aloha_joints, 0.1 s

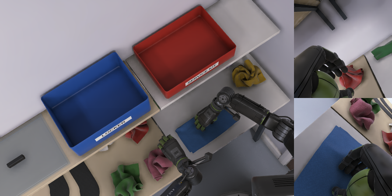R joints 39 19 -37 65 70 -78 -73, 505 -105 15, 0 0 -100, -3 100 0, 35, tips 15 22 124, 21 72 125, 4 71 125, -13 73 122, -28 74 109. L joints 49 41 -78 124 -8 -82 81, 491 111 173, 47 0 -88, -88 1 -47, 31, tips 15 -23 124, 21 -70 125, 4 -70 125, -13 -71 122, -28 -72 109. Torso joints 473. Base. Camera 51 321 1932, 36 -13 -92, -55 -83 -10
[0.858, 0.711, -1.358, 2.173, -0.137, -1.425, 1.422, 0.33, 0.015, -0.023, 0.124, 0.021, -0.070, 0.125, 0.004, -0.070, 0.125, -0.013, -0.071, 0.122, -0.028, -0.072, 0.109, 0.683, 0.324, -0.637, 1.131, 1.223, -1.367, -1.278, 0.36, 0.015, 0.022, 0.124, 0.021, 0.072, 0.125, 0.004, 0.071, 0.125, -0.013, 0.073, 0.122, -0.028, 0.074, 0.109, 0.473, 0.000, 0.000, 0.000]

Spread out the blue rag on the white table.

[0.858, 0.711, -1.358, 2.170, -0.135, -1.423, 1.421, 0.33, 0.015, -0.023, 0.124, 0.021, -0.069, 0.125, 0.004, -0.070, 0.125, -0.013, -0.071, 0.122, -0.028, -0.073, 0.109, 0.683, 0.322, -0.638, 1.120, 1.223, -1.364, -1.287, 0.37, 0.015, 0.022, 0.124, 0.021, 0.072, 0.126, 0.004, 0.072, 0.125, -0.012, 0.073, 0.122, -0.028, 0.075, 0.109, 0.472, 0.000, 0.000, 0.000]
